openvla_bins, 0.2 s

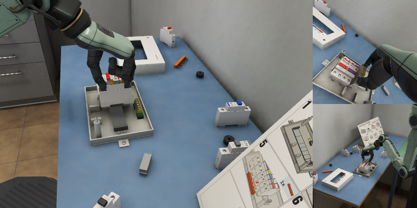R -103 -55 637, -3 79 61, 96 -14 23, 24, tips 20 26 149, 20 84 150, 8 54 76, -13 52 67. Base. Camera 451, 3 -79 -61

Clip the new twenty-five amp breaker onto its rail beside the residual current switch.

128 133 136 129 123 135 20 128 128 128 128 128 128 128 128 128 128 128 128 128 128 128
